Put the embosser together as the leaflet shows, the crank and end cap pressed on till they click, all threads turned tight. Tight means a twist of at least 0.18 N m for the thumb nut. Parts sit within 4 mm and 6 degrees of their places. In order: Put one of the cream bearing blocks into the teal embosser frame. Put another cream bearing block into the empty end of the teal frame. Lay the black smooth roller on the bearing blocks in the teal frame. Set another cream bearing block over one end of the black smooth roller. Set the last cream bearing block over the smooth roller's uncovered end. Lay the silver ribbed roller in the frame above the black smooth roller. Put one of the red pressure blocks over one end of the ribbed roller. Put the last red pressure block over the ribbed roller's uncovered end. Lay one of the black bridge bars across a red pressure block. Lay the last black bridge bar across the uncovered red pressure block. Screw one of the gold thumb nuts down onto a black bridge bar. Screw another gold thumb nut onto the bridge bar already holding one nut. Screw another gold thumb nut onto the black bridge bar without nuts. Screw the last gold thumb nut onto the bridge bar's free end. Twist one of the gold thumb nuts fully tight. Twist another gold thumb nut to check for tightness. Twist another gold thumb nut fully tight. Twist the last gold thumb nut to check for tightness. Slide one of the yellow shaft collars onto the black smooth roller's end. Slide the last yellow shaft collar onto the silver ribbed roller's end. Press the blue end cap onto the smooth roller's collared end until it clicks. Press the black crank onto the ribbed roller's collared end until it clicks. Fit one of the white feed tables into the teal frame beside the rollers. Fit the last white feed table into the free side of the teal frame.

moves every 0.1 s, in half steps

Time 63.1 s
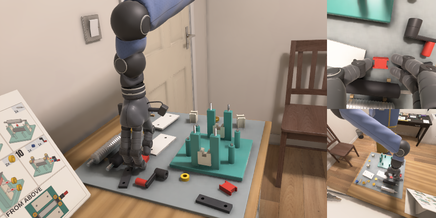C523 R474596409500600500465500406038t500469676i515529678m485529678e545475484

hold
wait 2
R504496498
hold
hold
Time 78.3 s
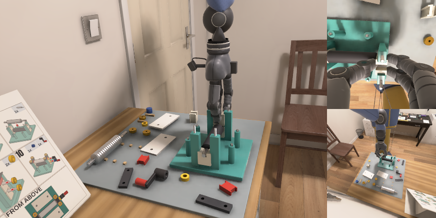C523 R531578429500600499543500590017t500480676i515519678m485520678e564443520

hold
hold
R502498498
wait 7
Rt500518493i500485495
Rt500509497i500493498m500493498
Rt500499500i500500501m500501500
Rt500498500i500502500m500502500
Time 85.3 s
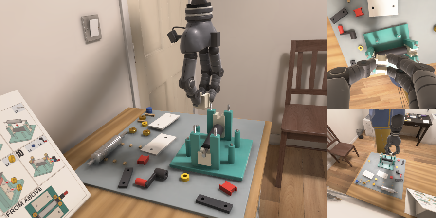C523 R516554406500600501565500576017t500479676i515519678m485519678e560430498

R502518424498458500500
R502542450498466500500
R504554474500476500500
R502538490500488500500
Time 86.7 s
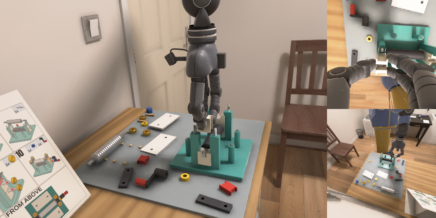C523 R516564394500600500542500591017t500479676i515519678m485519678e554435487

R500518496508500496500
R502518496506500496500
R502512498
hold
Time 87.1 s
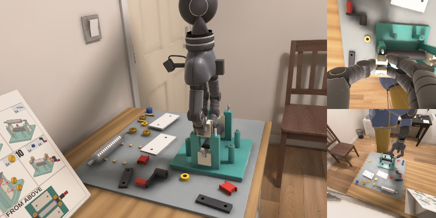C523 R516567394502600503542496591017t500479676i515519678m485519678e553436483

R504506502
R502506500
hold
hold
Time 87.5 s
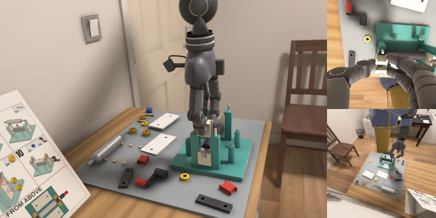C523 R516567394502600503542496591017t500479676i515519678m485519678e553436483

R504498500
R504492500
R502490500
R502492498
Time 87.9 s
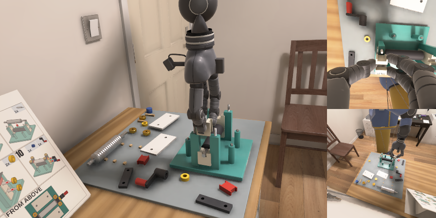C523 R516566394502600503542496591017t500479676i515519678m485519678e554435483

hold
Rt500518493i500484494m500484494
hold
R502500498
R502504498500500502500
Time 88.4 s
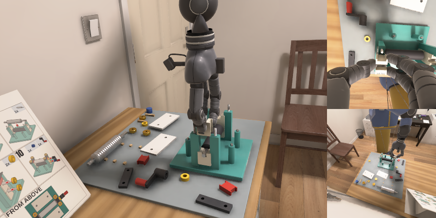C523 R516567394502600503542496591017t500479676i515519678m485519678e553436483

R502508498
R504508498
hold
hold
hold
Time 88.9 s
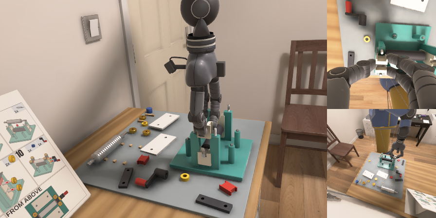C523 R516568394502600503542496591017t500479676i515519678m485519678e553437483

R502528500
R502554500
R502554500
R502532500
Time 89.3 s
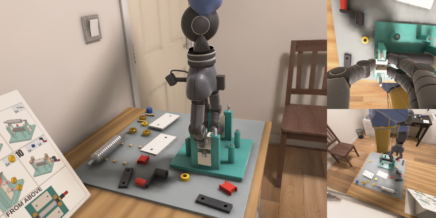C523 R516576394502600503542496591017t500479676i515519678m485519678e551442483

R504514500
R504502498
hold
hold
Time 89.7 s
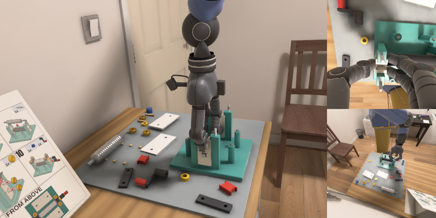C523 R516579394501600503542497591018t500479676i515519678m485519678e550444483

Rt500514495i500488495m500488495
R502498500t500505499i500496499m500496499
Rt500499500i500501500m500501500
Rt500498500i500502500m500502500
Rt500497500i500503500m500503500
Rt500496500i500504500m500504500
Rt500493500i500507500m500507500
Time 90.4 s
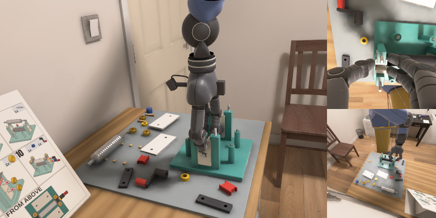C523 R516579395501600503542497591025t500475677i515522678m485522678e551444483

Rt500495500
Rt500498500
hold
R500476498500502502500t500493500i500508500m500508500
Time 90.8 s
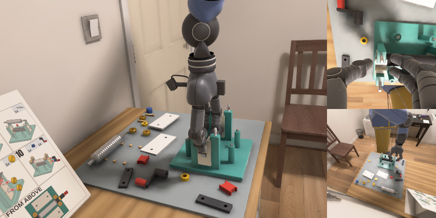C523 R516579395501600503542496591035t500470677i515528678m485528678e551444483

R498440498500508502500e512466506
R484424506500520500500e514462510
R458436516500534500500e510480514
R436464524500548502500e502504514
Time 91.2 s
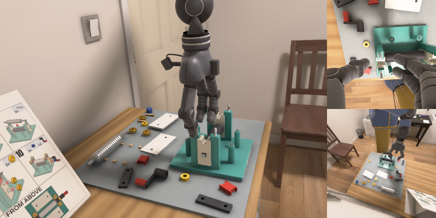C523 R513567396501600503551497586049t500464677i515535678m485535678e553437485

R426492530500558502500
R420510532500560502500
R412520536500558502500
R406520538500554502500
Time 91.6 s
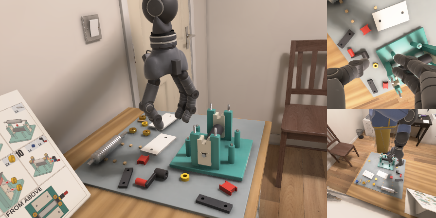C523 R496566403501600502582498557050t500463677i515535678m485535678e552444487

R404522540500552502500
R402522540502552504500e484544478
R402524540502552504500e482544468
R402522538500552504500
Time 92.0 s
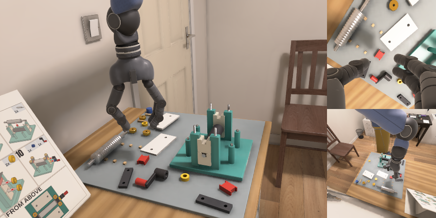C523 R472572414502600501599498515050t500463677i515535678m485535678e548453483

R402522540500552504500
R408524538500554504500
R418524532502556504500
R436534524502550504500
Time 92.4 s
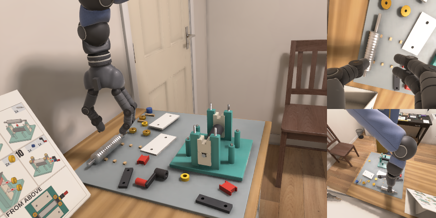C523 R452578422502600500597498474050t500463677i515535678m485535678e544464474

R458550516502538504500
R476546510500524504500
R492522502
hold
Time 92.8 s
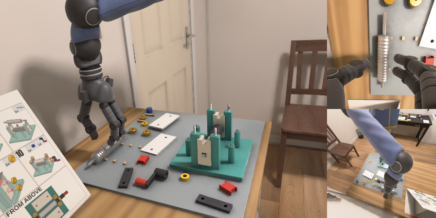C523 R445587426501600500589499455050t500463677i515535678m485535678e543473470

R504494496
hold
R504508496500498500500
R506528494500494500500
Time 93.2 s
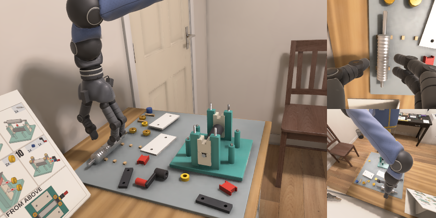C523 R445587425500600500590500456050t500463677i515535678m485535678e543474470

R506540494500494500500
R506540496500496502500
R504528498
R504510498
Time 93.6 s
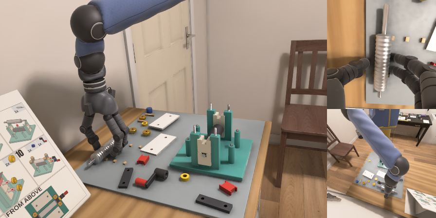C523 R446595425500600500591500459050t500463677i515535678m485535678e542479470

hold
hold
hold
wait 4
Rt500505500i500494500m500495500
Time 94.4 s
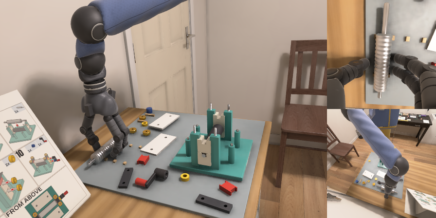C523 R446596424500600500591500459050t500463677i515535678m485535678e542479470

R504496500
Rt500505500i500494500m500495500
Rt500505500i500494500m500495500
Rt500505500i500494500m500495500
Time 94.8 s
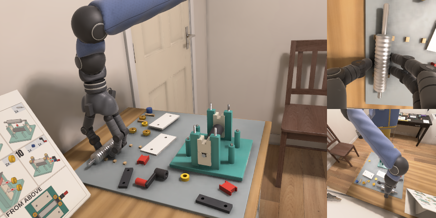C523 R446596425500600500591500459037t500469677i515528678m485530678e542478471

Rt500505500i500494500m500495500
Rt500505500i500498500m500495500
Rt500505500i500500499m500495500
R502498498t500505499i500494499m500496499
